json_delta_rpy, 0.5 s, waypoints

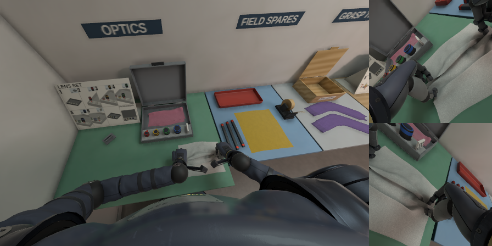R 322 -238 815, 0 0 -100, 100 2 0, 0, tips 16 33 124, 17 54 125, 6 43 73, -10 41 65, -22 39 58. L 320 -36 814, 0 0 -100, -99 15 -1, 12, tips 15 -24 123, 17 -59 122, 6 -44 72, -10 -40 64, -21 -39 58. Base. Head -9 57. Camera 118 -11 1508, 54 -9 -84, -16 -99 0

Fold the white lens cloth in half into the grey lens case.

{"right": {"position": {"x": 1.6, "y": -1.2, "z": -1.1}, "rotation": {"roll": -0.1, "pitch": 0.3, "yaw": -0.5}, "thumb": {"thumb_x": -0.3, "thumb_y": -0.7, "thumb_z": 0.5}, "index": {"index_x": -0.1, "index_y": -1.4, "index_z": -0.7}, "middle": {"middle_x": -0.6, "middle_y": 0.1, "middle_z": -1.5}, "ring": {"ring_x": 0.0, "ring_y": 0.0, "ring_z": -0.8}, "little": {"little_x": 0.2, "little_y": 0.0, "little_z": 0.0}}, "left": {"position": {"x": 1.7, "y": -0.1, "z": -2.3}, "rotation": {"roll": 0.2, "pitch": 0.4, "yaw": 0.1}, "grip": 0.00, "thumb": {"thumb_x": 1.1, "thumb_y": -14.3, "thumb_z": -1.7}, "index": {"index_x": -0.6, "index_y": 5.5, "index_z": 0.2}, "middle": {"middle_x": 0.0, "middle_y": -0.1, "middle_z": -5.8}, "ring": {"ring_x": 0.0, "ring_y": 0.1, "ring_z": -4.7}, "little": {"little_x": 0.9, "little_y": -1.0, "little_z": -3.5}}, "base": {"forward": 0.3, "left": 0.0, "turn_left": -0.1}, "head": {"pan": -0.1, "tilt": -0.3}}
